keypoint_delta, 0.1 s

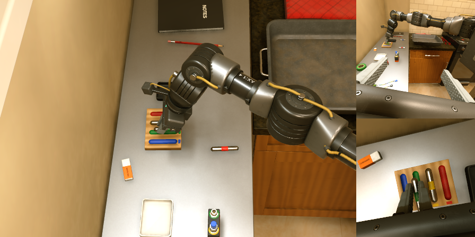R -115 1192 711, -40 91 0, 2 1 100, 12. L 97 946 -16, 14 21 97, 97 15 -17, 110. Camera 1242, -5 85 52, 100 6 0

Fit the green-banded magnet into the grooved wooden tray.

R489505502499500514499499490 L499501499
